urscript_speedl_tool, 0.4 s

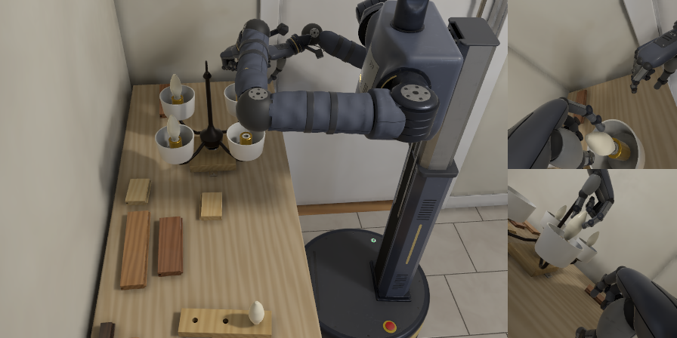R 32 932 1418, -48 85 -23, -77 -53 -36, 32, tips 15 14 124, 15 79 126, 6 44 74, -10 40 66, -21 39 60. L -36 827 1263, 0 100 0, 55 0 -84, 7, tips -3 -32 124, 32 -62 125, 7 -45 70, -10 -42 62, -22 -41 56. Base. Camera 1894, 0 69 72, 100 0 0

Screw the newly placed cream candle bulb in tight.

speedl(in_tool([0.000, 0.000, 0.000, 0.00, 0.00, 0.00]), a=5) # right
rq_move(170) # right
set_thumb([0.000, 0.000, 0.000]) # right
set_index([0.000, 0.000, 0.000]) # right
set_middle([0.000, 0.000, 0.000]) # right
set_ring([0.000, 0.000, 0.000]) # right
set_little([0.000, 0.000, 0.000]) # right
speedl(in_tool([0.000, -0.001, 0.003, 0.00, 0.00, 0.00]), a=5) # left
rq_move(204) # left
set_thumb([0.042, 0.012, 0.000]) # left
set_index([-0.043, -0.011, 0.000]) # left
set_middle([0.000, 0.000, 0.000]) # left
set_ring([0.000, 0.000, 0.000]) # left
set_little([0.000, 0.000, 0.000]) # left
set_base([0.000, 0.000, 0.000])
